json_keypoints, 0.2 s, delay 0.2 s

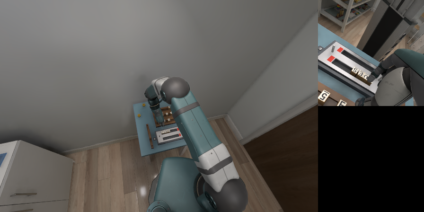R 411 270 89, 13 -15 -98, -90 -43 -5, 22, tips 15 21 125, 16 73 126, 6 44 74. Base. Head 14 56. Camera 9 191 899, 54 14 -83, 25 -97 0
{"arm": {"points": [395.6, 287.8, 206.3, 430.1, 278.7, 89.8, 391.9, 260.5, 87.6], "thumb": [15.0, 20.9, 124.6], "index": [15.7, 73.0, 125.8], "middle": [6.2, 43.7, 73.9]}, "base": [0.0, 0.0, 0.000], "head": [0.251, 0.979]}

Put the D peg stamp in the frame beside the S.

{"arm": {"points": [412.7, 314.8, 179.6, 447.2, 306.1, 63.1, 409.6, 287.5, 60.9], "thumb": [15.6, 20.8, 124.5], "index": [15.7, 72.6, 125.8], "middle": [6.2, 43.8, 74.1]}}
